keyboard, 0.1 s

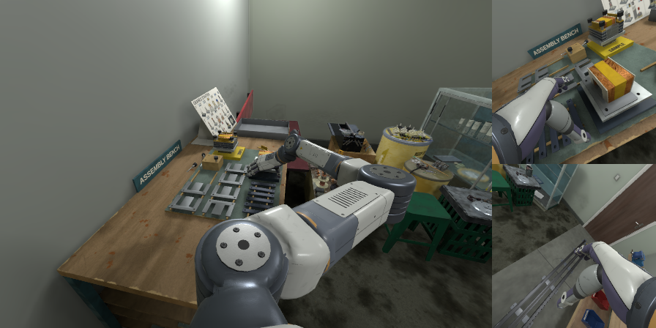R 570 283 -19, 0 100 0, 99 0 12, 96, tips 15 -12 123, 21 106 124, 4 106 125, -13 107 122, -28 104 102. L 86 488 723, 3 96 29, 96 5 -27, 96, tips 16 9 123, 24 -128 112, 3 -120 124, -14 -118 117, -35 -114 95. Base. Head 83 31. Camera 558, 0 52 85, 100 0 0

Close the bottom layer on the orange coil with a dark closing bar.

L> f6 s3
